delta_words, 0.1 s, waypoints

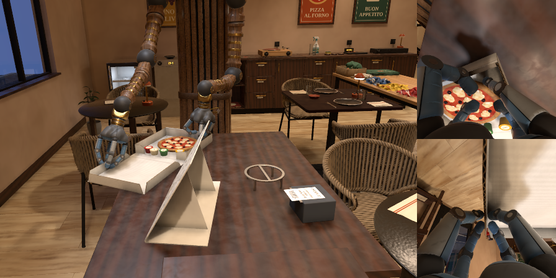R -468 594 1366, -22 85 -48, 40 -37 -84, 21, tips 0 -22 179, 18 0 179, 0 19 179, -18 0 179. L -51 599 1690, -10 99 2, 99 11 -7, 15, tips 0 0 179, 34 -1 128, 0 -34 132, -34 0 132. Base. Camera 624, -1 33 94, 100 2 0

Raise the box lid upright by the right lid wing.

R right 1 near 1 tipaway 0 close 6t500503500i496500500m500496500r505500500 L down 10 tipnear 1 ccw 1 open 1t500501499i501501503m500500500r500499501 B500500500
